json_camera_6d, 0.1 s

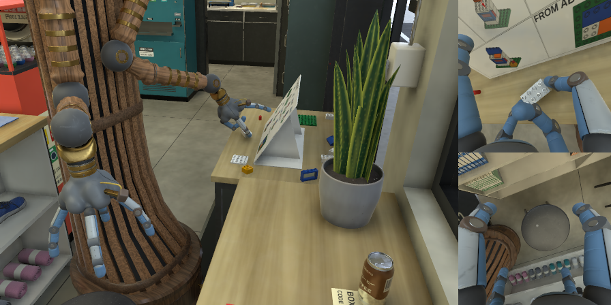R -299 207 899, 10 91 39, -97 18 -19, 195, tips 0 -110 179, 109 0 179, 0 109 179, -109 0 179. L 76 -100 1740, 54 67 51, 28 43 -86, 60, tips 0 40 179, 140 0 161, 0 -40 178, 26 0 113. Base. Camera 1487, 0 -89 -45
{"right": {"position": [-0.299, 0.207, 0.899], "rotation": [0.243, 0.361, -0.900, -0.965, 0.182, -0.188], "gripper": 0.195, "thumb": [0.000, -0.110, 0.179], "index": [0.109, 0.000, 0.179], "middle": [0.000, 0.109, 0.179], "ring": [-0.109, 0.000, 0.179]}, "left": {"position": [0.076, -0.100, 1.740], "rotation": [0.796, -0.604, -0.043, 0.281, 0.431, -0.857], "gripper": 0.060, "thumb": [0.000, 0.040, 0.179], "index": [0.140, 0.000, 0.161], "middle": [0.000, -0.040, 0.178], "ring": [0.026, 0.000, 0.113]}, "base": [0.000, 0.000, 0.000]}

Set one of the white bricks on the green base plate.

{"right": {"position": [-0.299, 0.207, 0.899], "rotation": [0.243, 0.361, -0.900, -0.965, 0.182, -0.188], "gripper": 0.195, "thumb": [0.000, -0.110, 0.179], "index": [0.109, 0.000, 0.179], "middle": [0.000, 0.109, 0.179], "ring": [-0.109, 0.000, 0.179]}, "left": {"position": [0.093, -0.138, 1.757], "rotation": [0.804, -0.591, -0.069, 0.247, 0.437, -0.865], "gripper": 0.045, "thumb": [0.000, 0.036, 0.177], "index": [0.141, 0.000, 0.161], "middle": [0.000, -0.035, 0.176], "ring": [0.026, 0.000, 0.113]}, "base": [0.000, 0.000, 0.000]}
